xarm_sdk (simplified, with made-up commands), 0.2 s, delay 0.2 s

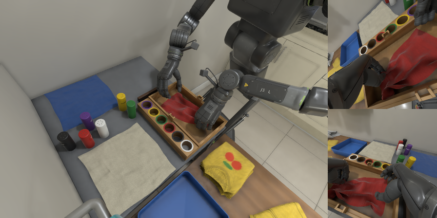R 423 30 86, -9 49 -87, 98 17 -1, 50, tips 14 15 124, 21 79 125, 4 79 125, -13 80 122, -28 81 110. L 374 184 30, -19 -5 -98, -95 -24 20, 0, tips 15 -47 121, 17 -59 126, 4 -53 124, -12 -51 122, -28 -53 109. Base. Camera 755 425 608, -37 -50 -78, -86 50 8
right.set_servo_cartesian([423.2, 29.7, 86.0, -179.6, -30.1, 99.8])
right.set_gripper_position(439)
right.move_thumb(14.4, 14.6, 124.3)
right.move_index(21.2, 79.0, 125.2)
right.move_middle(3.8, 79.4, 125.3)
right.move_ring(-12.8, 80.1, 121.9)
right.move_little(-27.8, 81.4, 109.5)
left.set_servo_cartesian([374.1, 184.4, 29.9, 168.4, 0.0, -75.9])
left.set_gripper_position(0)
left.move_thumb(14.9, -47.1, 120.7)
left.move_index(17.1, -58.7, 125.7)
left.move_middle(3.6, -53.4, 123.6)
left.move_ring(-12.4, -51.2, 122.1)
left.move_little(-28.1, -53.0, 109.4)
base.move(0.0, 0.0, 0.0)

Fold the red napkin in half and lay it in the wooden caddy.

right.set_gripper_position(441)
right.move_thumb(14.5, 14.4, 124.3)
right.move_index(21.1, 78.4, 125.2)
right.move_middle(3.8, 79.5, 125.3)
right.move_ring(-12.8, 80.3, 122.0)
right.move_little(-27.0, 81.2, 109.5)
left.set_servo_cartesian([373.9, 184.0, 32.8, 168.9, -0.1, -75.9])
left.set_gripper_position(1)
left.move_thumb(18.7, -68.2, 109.4)
left.move_index(19.6, -38.8, 117.5)
left.move_middle(4.7, -48.5, 121.5)
left.move_ring(-12.4, -51.8, 122.1)
left.move_little(-28.0, -52.9, 109.4)
